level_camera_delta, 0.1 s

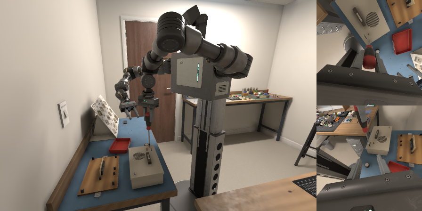R -161 317 870, 51 54 -67, -80 1 -60, 44. L -55 279 729, 0 100 -1, -84 0 55, 29. Base. Camera 518, 0 27 96, 100 0 0

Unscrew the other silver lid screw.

R500500500 L500499500500566500471 B500500500
